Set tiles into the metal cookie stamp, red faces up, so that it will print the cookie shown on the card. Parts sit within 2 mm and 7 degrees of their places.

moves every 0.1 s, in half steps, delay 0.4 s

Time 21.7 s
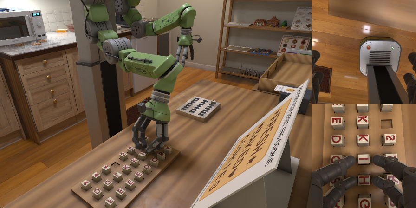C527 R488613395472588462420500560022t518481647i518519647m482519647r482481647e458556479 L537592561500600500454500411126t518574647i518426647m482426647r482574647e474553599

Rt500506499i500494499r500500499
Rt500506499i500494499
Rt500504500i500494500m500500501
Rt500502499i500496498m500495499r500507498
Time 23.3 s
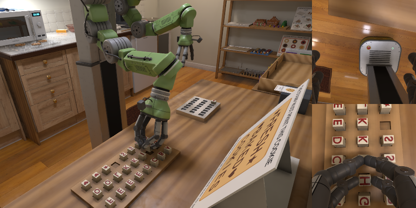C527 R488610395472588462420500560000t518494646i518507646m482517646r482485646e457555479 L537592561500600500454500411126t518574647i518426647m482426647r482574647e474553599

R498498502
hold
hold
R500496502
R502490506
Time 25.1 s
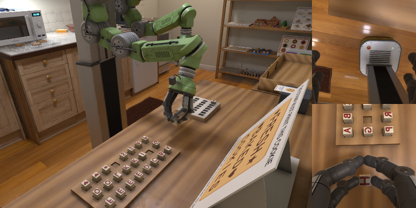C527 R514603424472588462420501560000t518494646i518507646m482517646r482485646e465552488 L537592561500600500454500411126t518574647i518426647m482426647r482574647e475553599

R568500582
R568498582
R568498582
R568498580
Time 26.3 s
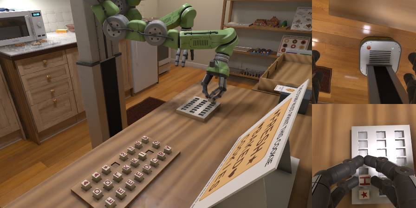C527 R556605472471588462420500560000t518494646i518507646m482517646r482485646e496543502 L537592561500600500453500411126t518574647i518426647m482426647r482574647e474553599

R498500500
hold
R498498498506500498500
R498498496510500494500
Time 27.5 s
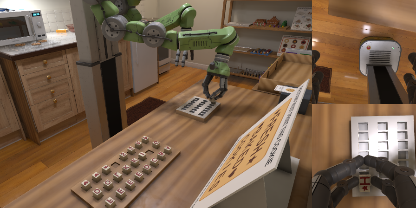C527 R557605472476593471420499560000t518494646i518507646m482517646r482485646e495544500 L537592561500600500454500411126t518574647i518426647m482426647r482574647e474553599

R496500498
R496500498
hold
hold
hold
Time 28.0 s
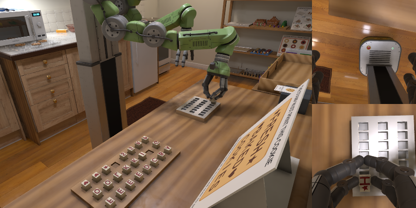C527 R557605472476592470420499560000t518494646i518507646m482517646r482485646e495544500 L537592561500600500454500411126t518574647i518426647m482426647r482574647e474553599

R498498502496500502500
R500498502492500502500
R500498502490500504500
R498498504488500504500
hold
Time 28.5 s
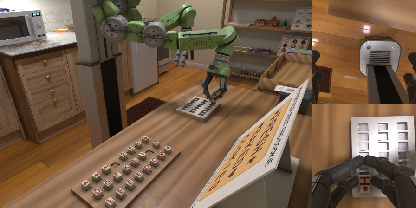C527 R557606472476592470420499560000t518494646i518507646m482517646r482485646e495544500 L537592561500600500454500411126t518574647i518426647m482426647r482574647e474553599

R498498500
hold
hold
R498504500
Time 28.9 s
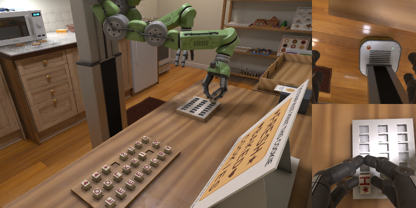C527 R557605472473589464420501560000t518494646i518507646m482517646r482485646e497543502 L537592561500600500454500411126t518574647i518426647m482426647r482574647e474553599

R498510500
R496516500
R496518500
R498518500
R498514500
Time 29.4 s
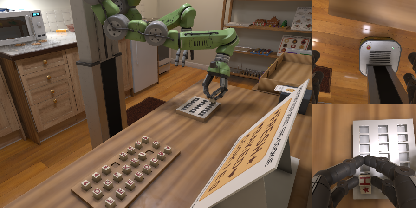C527 R557606472473589463420501560000t518494646i518507646m482517646r482485646e497543502 L537592561500600500454500411126t518574647i518426647m482426647r482574647e474553599

R496512500
R498510500500500500500
hold
hold
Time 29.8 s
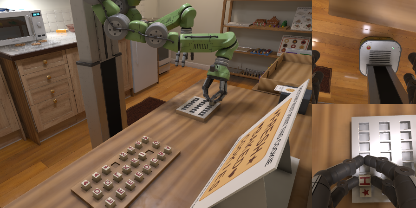C527 R557610472473589463420501560000t518494646i518507646m482517646r482485646e497545502 L537592561500600500454500411126t518574647i518426647m482426647r482574647e474553599

hold
hold
hold
Rt500500499i500499499m500496499r500504499
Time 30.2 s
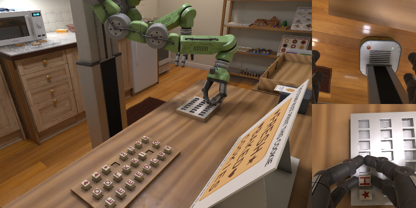C527 R557612472473589463420501560000t518494646i518507646m482517646r482485646e498546502 L537592561500600500454500411126t518574647i518426647m482426647r482574647e474553599

Rt500494500i500505500m500499499r500500499
Rt500488501i500511501m500502500r500497500
Rt500488501i500512501m500503500r500496500
Rr500496500
Ri500505500
Rr500499500
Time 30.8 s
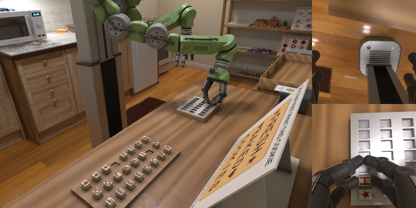C527 R557612472473589463420501560000t518492646i518508646m482517646r482484646e497546502 L537592561500600500454500411126t518574647i518426647m482426647r482574647e474553599

hold
hold
R498490500t500499500
R496478500
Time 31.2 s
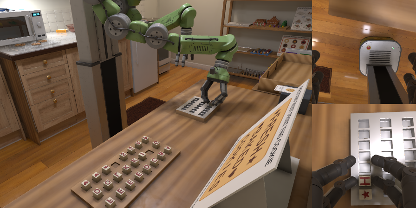C527 R557612472473589463420501560022t518481647i518519647m482520647r482480646e497546502 L537592561500600500454500411126t518574647i518426647m482426647r482574647e474553599

R492472496
R486470488
R470476474
R454482460
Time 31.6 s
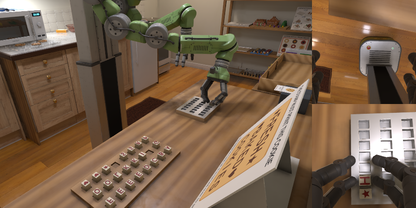C527 R557611472473589463420501560024t518480647i518520646m482520647r482480646e497546502 L537592561500600500454500411126t518574647i518426647m482426647r482574647e474553599

R438490444
R426496432
R420500426
R420500426
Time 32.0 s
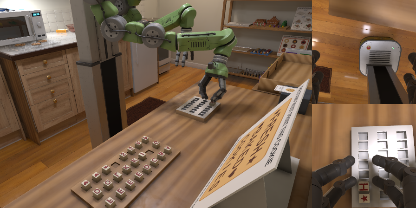C527 R553605469473589463420501560024t518480647i518520646m482520647r482480646e494545501 L537592561500600500454500411126t518574647i518426647m482426647r482574647e474553599

R422500428
R422500428498500504500
R422500428
R422500428
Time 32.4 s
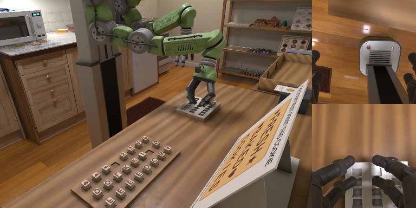C527 R537604454474589463420501560024t518480647i518520646m482520647r482480646e480550497 L537592561500600500454500411126t518574647i518426647m482426647r482574647e474553599

R420498428
R420498428
R422500428
R422500428
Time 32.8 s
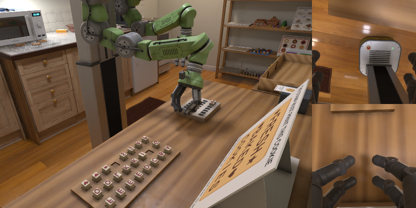C527 R520605438473589463420500560024t518480647i518520646m482520647r482480646e468553493 L537592561500600500454500411126t518574647i518426647m482426647r482574647e474553599

R422498428
R424498430
R424500430
R422500430
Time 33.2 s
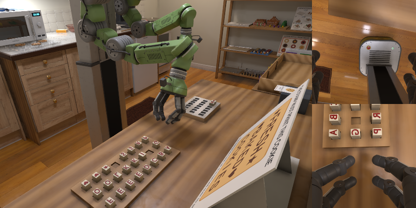C527 R503605423473589463420500560024t518480647i518520646m482520647r482480646e459556491 L537592561500600500454500411126t518574647i518426647m482426647r482574647e474553599

R430506436
R440512446
R456516460
R470516474
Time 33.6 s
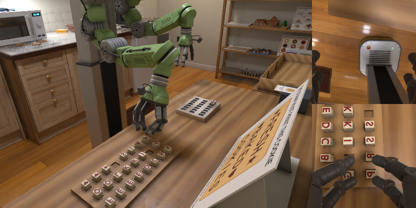C527 R486605407472589463420500560024t518480647i518520646m482520647r482480646e453557488 L537592561500600500454500411126t518574647i518426647m482426647r482574647e475553599

R484508488
hold
hold
hold
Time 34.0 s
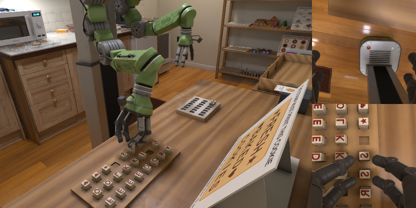C527 R474608396472589463420500560024t518480647i518520646m482520647r482480646e450558484 L537592561500600500454500411126t518574647i518426647m482426647r482574647e475553599

hold
hold
R500500502
R502498504
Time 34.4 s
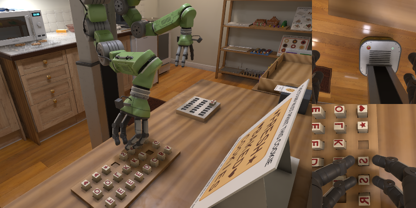C527 R473609395472589463420500560024t518480647i518520646m482520647r482480646e450559484 L537592561500600500454500411126t518574647i518426647m482426647r482574647e475553599

R500498504
hold
hold
hold
R500508502
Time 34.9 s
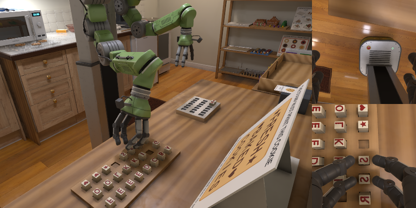C527 R473609395472589463420500560024t518480647i518520646m482520647r482480646e450559484 L537592561500600500454500411126t518574647i518426647m482426647r482574647e475553599

R500516502
R500518502
R500516502t500503500i500497500m500497500r500502500
R498512502t500505500i500495500m500495500r500504500
R498506502t500505500r500504500
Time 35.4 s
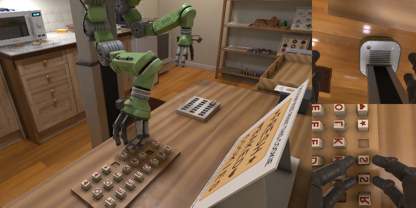C527 R473610395472589463420500560024t518480647i518520646m482520647r482480646e450559484 L537592561500600500454500411126t518574647i518426647m482426647r482574647e475553599

Rt500505500i500495500m500495500r500504500
Rt500505500i500495500m500499500r500499500
Rt500505500i500495500r500499500
Rt500505500i500495500
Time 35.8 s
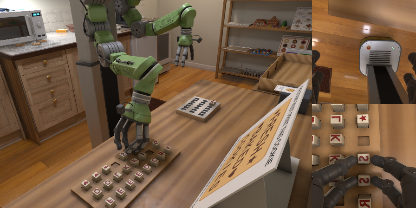C527 R473613395472589463420500560018t518483647i518517647m482517647r482482646e450561484 L537592561500600500454500411126t518574647i518426647m482426647r482574647e475553599

Rt500505500i500495500
Rt500505500i500495500
Rt500505500i500495500
Rt500502499i500497499m500496499r500504499
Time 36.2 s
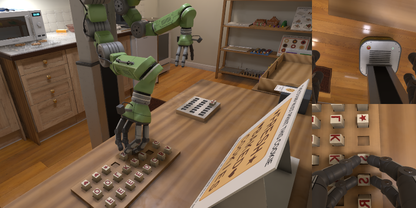C527 R473614395472589463420500560007t518489647i518512647m482516647r482482647e450561484 L537592561500600500454500411126t518574647i518426647m482426647r482574647e475553599

Rt500504497i500493496m500491497r500509497
Rt500502498i500496497m500494498r500506498
R500496502
R500490502
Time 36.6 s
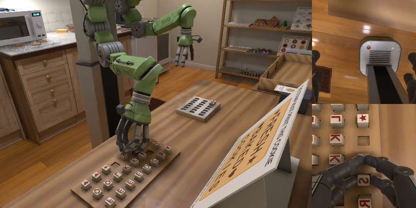C527 R473614395472589463420500560000t518494647i518507647m482516647r482482647e450561484 L537592561500600500454500411126t518574647i518426647m482426647r482574647e475553599

R498482502
R498476502
R498476502
R498476502
R498486502
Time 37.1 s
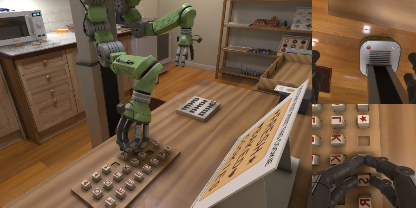C527 R474612395472589463420500560000t518494646i518507646m482515647r482483646e450560484 L537592561500600500454500411126t518574647i518426647m482426647r482574647e475553599

hold
hold
R504488504
R510480510
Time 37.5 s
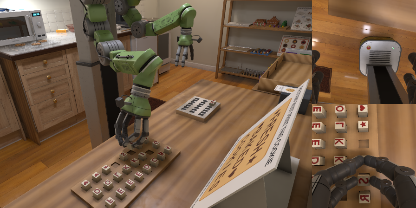C527 R473607395472589463420500560000t518494646i518507646m482515647r482483646e450559484 L537592561500600500454500411126t518574647i518426647m482426647r482574647e475553599

R522478524
R536482538
R554486554
R568494566
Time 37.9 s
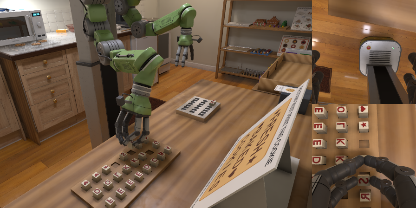C527 R474606396472589463420500560000t518494646i518507646m482515647r482483646e450558484 L537592560500600500454500411126t518574647i518426647m482426647r482574647e475553599

R572496570
R572498570
R572498570500500500500
R572498570
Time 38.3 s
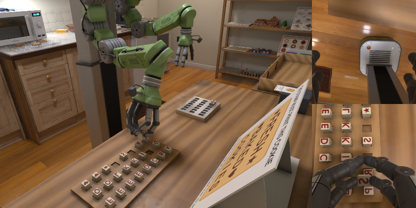C527 R484603405472588462420500560000t518494646i518507646m482515647r482483646e452557486 L537592561500600500454500411126t518574647i518426647m482426647r482574647e475553599

R572500570
R572500570
R574498570
R572498570
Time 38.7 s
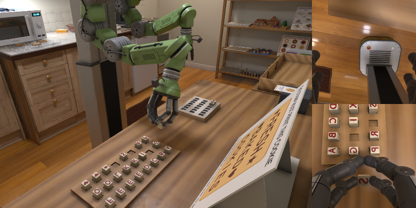C527 R500603420472588462420501560000t518494646i518507646m482515647r482483646e456557490 L537592561500600500454500411126t518574647i518426647m482426647r482574647e475553599

R572500570
R572498570
R572498570
R572498570
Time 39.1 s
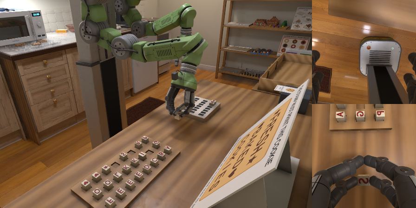C527 R517603435472588462420500560000t518494646i518507646m482515647r482483646e464555492 L537592561500600500454500411126t518574647i518426647m482426647r482574647e475553599

R572498570
R572498568
R564504562
R556508554
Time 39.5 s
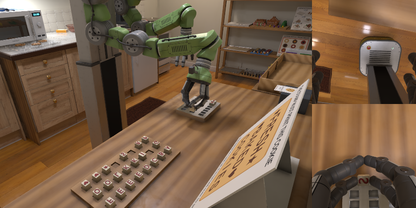C527 R533603450471588462420500560000t518494646i518507646m482515647r482483646e475552495 L537592561500600500454500411126t518574647i518426647m482426647r482574647e474553599

R540510540
R526508526
R510504512
hold
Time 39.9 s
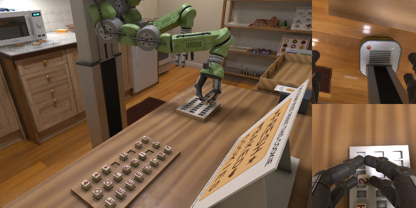C527 R548604464471588462420500560000t518494646i518507646m482515647r482483646e488547499 L537592561500600500454500411126t518574647i518426647m482426647r482574647e474553599

R496500498
hold
hold
hold
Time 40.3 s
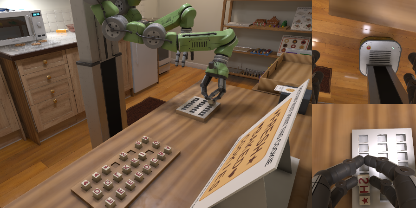C527 R554605469472588462420500560000t518494646i518507646m482515647r482483646e495545501 L537592561500600500454500411126t518574647i518426647m482426647r482574647e474553599

hold
hold
R496498498
hold
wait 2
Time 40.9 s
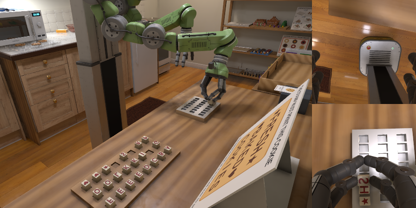C527 R554605469472588462420500560000t518494646i518507646m482515647r482483646e494546501 L537592561500600500454500411126t518574647i518426647m482426647r482574647e474553599

R500504502
R500510502
R498516500
R498518500
R498516500
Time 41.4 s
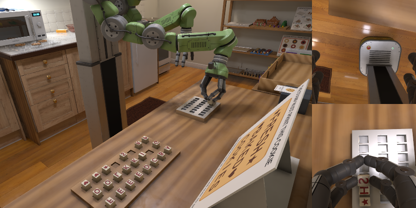C527 R553605468472588462420500560000t518494646i518507646m482515647r482483646e494546501 L537592561500600500454500411126t518574647i518426647m482426647r482574647e474553599

R498514500
R498514500
R496512500
Rr500504499
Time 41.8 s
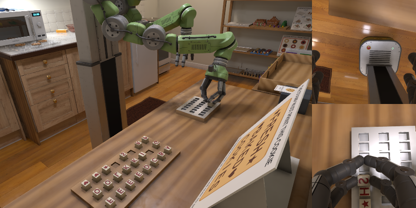C527 R554609469472588462420500560000t518494646i518507646m482515647r482483646e495547501 L537592561500600500454500411126t518574647i518426647m482426647r482574647e474553599

hold
hold
hold
Rt500499500i500500499m500496499r500503500
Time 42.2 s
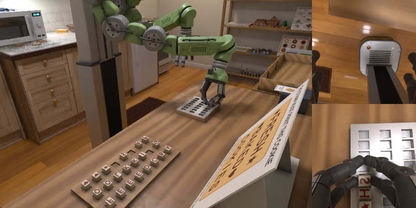C527 R554611469472588462420500560000t518494646i518507646m482516647r482483646e495548501 L537592561500600500454500411126t518574647i518426647m482426647r482574647e474553599

Rt500492500i500507500m500500499r500499500
Rt500487501i500512501m500503500r500497501
Rt500488501i500512502m500503500
R498500500t500493500i500508501m500503500r500497500
Rr500499500
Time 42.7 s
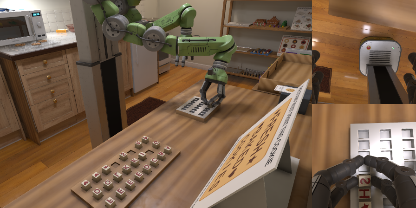C527 R554612469472588462420501560000t518493646i518507646m482516647r482483646e495548501 L537592561500600500454500411126t518574647i518426647m482426647r482574647e474553599

Rm500501500
hold
hold
Rt500499500
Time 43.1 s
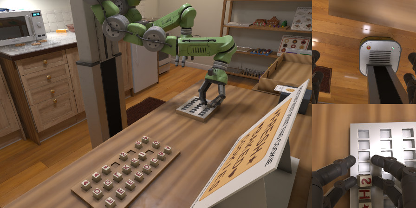C527 R554612469472588462420500560023t518480647i518519647m482520647r482480647e495549501 L537592561500600500454500411126t518574647i518426647m482426647r482574647e474553599

R498490500
R496478498
R492472494
R488470488
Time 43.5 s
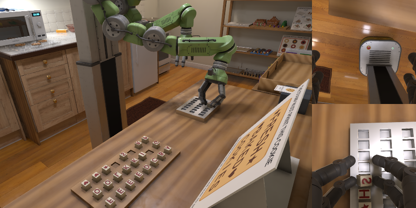C527 R554612469472588462420500560024t518480646i518520647m482520647r482480647e495549501 L537592561500600500454500411126t518574647i518426647m482426647r482574647e474553599

R478476472
R466482452
R452490432
R442496418
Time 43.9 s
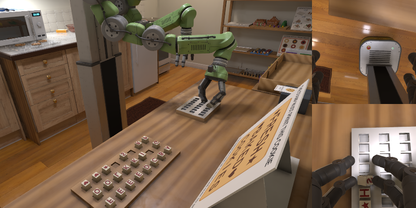C527 R553607468472588462420501560025t518479646i518520647m482520647r482480647e494548501 L537592561500600500454500411126t518574647i518426647m482426647r482574647e474553599

R438500412
R438500414e462508470
R438498414
R438498416
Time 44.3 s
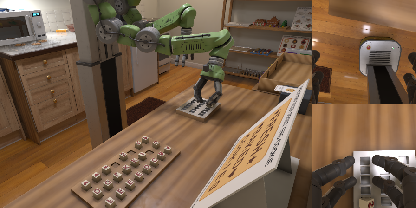C527 R545604456473589463420501560025t518479646i518520647m482520647r482480647e488549497 L537592561500600500454500411126t518574647i518426647m482426647r482574647e474553599

R438500416
R440498414
R440500414
R440500414
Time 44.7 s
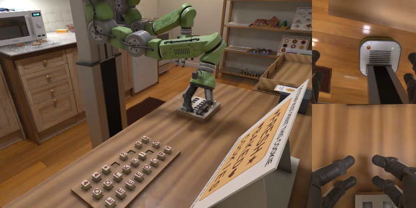C527 R531604437472589463420500560025t518479646i518520647m482520647r482480647e478551490 L537592561500600500454500411126t518574647i518426647m482426647r482574647e474552599

R438498414
R438498416
R440498416
R440498416
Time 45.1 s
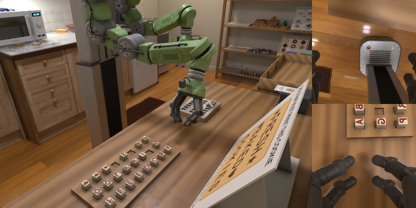C527 R518605418472589463420500560025t518479646i518520647m482520647r482480647e472553484 L537592561500600500454500411126t518574647i518426647m482426647r482574647e474553599

R440498416
R440498416
R440500414
R440504416
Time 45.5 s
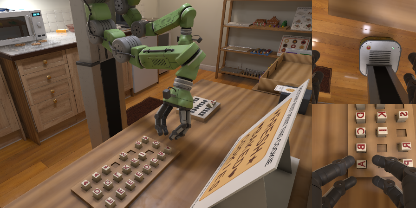C527 R505605399472589463420500560025t518479646i518520647m482520647r482480647e467554477 L537592561500600500454500411126t518574647i518426647m482426647r482574647e474553599

R446508426
R454512436
R466512454
R478510470
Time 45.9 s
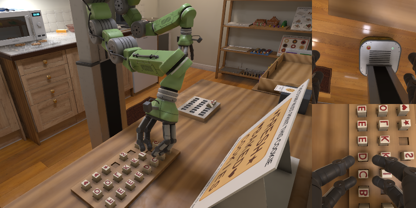C527 R492605380472589463420500560025t518479646i518520647m482520647r482480647e465552468 L537592561500600500454500411126t518574647i518426647m482426647r482574647e474553599

R490504486
hold
hold
hold
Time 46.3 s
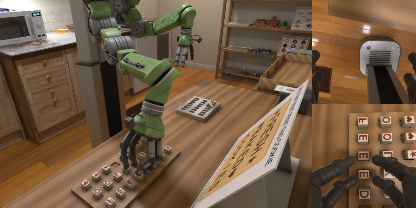C527 R482608367472589463420500560025t518479646i518520647m482520647r482480647e462550459 L537592560500600500454500411126t518574647i518426647m482426647r482574647e474553599

hold
hold
R500498506
hold
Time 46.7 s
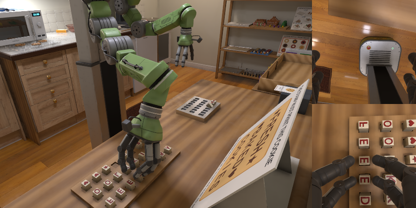C527 R482609366472588462420500560025t518479646i518520647m482520647r482480647e462550457 L537592561500600500454500411126t518574647i518426647m482426647r482574647e474553599

hold
hold
R498506502e502514498
R498514502e502516498
R498518502e502510498
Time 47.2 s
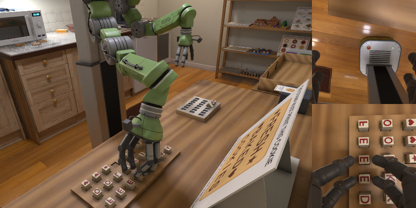C527 R482609366472588462420500560025t518479646i518520647m482520647r482480647e462550458 L537592560500600500454500411126t518574647i518426647m482426647r482574647e474553599

R500514502t500502500i500497500m500497500r500503500e502502498
R500512504t500504500i500495500m500495500r500505500
R500504504t500504500i500495500m500495500r500505500
Rt500504500i500495500m500495500r500505500
